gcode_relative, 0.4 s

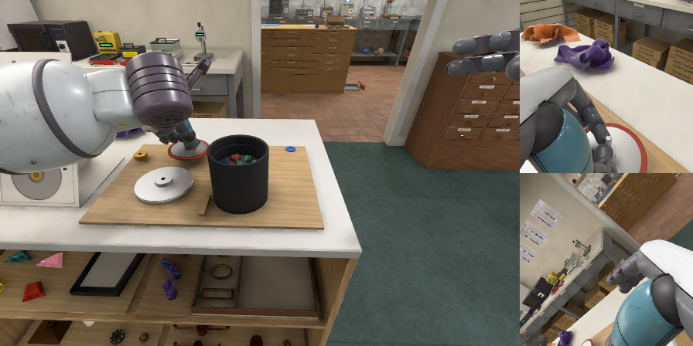R 591 -158 1200, 8 98 -18, 99 -10 -10, 119, tips 21 -14 152, 30 130 154, 6 130 155. L 745 315 957, 48 -15 -86, -29 -96 1, 0, tips 24 -45 133, 28 -65 135, 9 -55 80. Camera 262 19 1255, 79 18 -58, 22 -98 0

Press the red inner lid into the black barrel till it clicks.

T1 G91 G1 X-0.1 Y-0.1 Z0.0
T2 G91 G1 X-31.6 Y-38.7 Z71.9 A0.2 B-0.1 C-15.3 S0.3
T2 M100 (thumb) 0.0 -2.0 -2.0
T2 M100 (index) -0.1 2.0 -2.0
T2 M100 (middle) 0.0 -1.0 -0.9
